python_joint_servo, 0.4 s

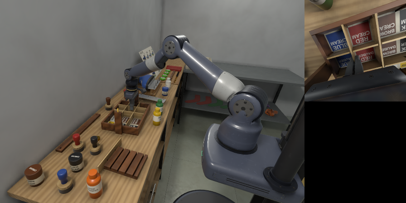R joints 20 70 49 0 61 152, 634 -206 38, -1 0 -100, -15 99 0, 3. Torso joints 544. Base. Camera 209 639 564, 29 -84 -45, -94 -35 5
arm.servo_j([0.343, 1.222, 0.857, -0.006, 1.070, 2.650])
arm.gripper.move(0.003)
torso.move(0.544)
base.move(0.000, 0.000, 0.000)

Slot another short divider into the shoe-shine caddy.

arm.servo_j([0.343, 1.221, 0.867, -0.008, 1.054, 2.652])
arm.gripper.move(0.018)
